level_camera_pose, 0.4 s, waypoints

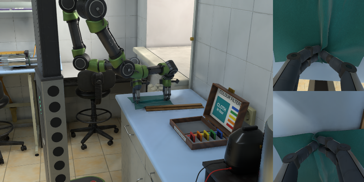R 201 741 1958, 1 100 -1, 22 -2 -98, 0, tips 0 -9 147, 12 5 148, -12 6 148. L 8 742 1914, 0 100 1, 22 1 -97, 0, tips 0 11 145, 12 -3 147, -12 -6 147. Base. Camera 759, 0 33 94, 100 -1 0
R550685740501600499522498402000t500500500i500500500m500500500 L502686728500600501522501403000t500500500i500500500m500500500 B500500500

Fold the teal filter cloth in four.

R550680739501600498522498402000t500522488i500483491m500483491 L502680729499600502522502403000t500496499i500505499m500505499
